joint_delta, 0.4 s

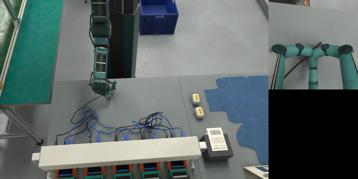R joints -20 12 60 -13 -105 -75, 294 121 25, -43 30 -85, 14 95 27, 2, tips 0 -10 136, 6 3 133, -9 5 136. Torso joints 824. Base. Camera 868 428 1086, -50 -15 -85, -35 94 4

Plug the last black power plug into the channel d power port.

R566464638560441507498t500506496i497498498m508495494 B500500500
